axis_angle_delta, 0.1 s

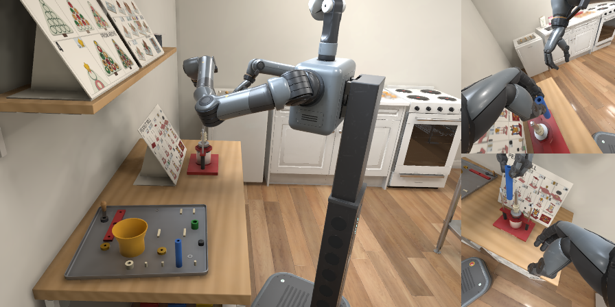R 514 -256 273, -32 13 -94, 83 51 -21, 40, tips 17 18 124, 26 75 125, 6 75 124, -15 75 121. L 560 -39 336, -31 -17 -93, -49 87 0, 11, tips 17 -30 123, 25 -59 125, 6 -57 125, -13 -52 121. Base. Camera -257 1271 739, 44 -81 -40, -87 -49 3

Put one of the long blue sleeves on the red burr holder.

right position: 0.0 0.0 0.0; rotation: 0.96 0.23 -0.15 0.1; gripper: 4.0; thumb: 0.0 0.0 0.0; index: 0.0 0.0 0.0; middle: 0.0 0.0 0.0; ring: 0.0 0.0 0.0
left position: 4.6 -2.7 0.4; rotation: -0.14 -0.05 -0.99 3.5; gripper: 0.0; thumb: 0.3 -1.5 -0.5; index: -0.1 1.1 -0.4; middle: 0.0 0.5 -0.2; ring: 0.0 0.0 0.0
base: 0.0 0.0 0.0
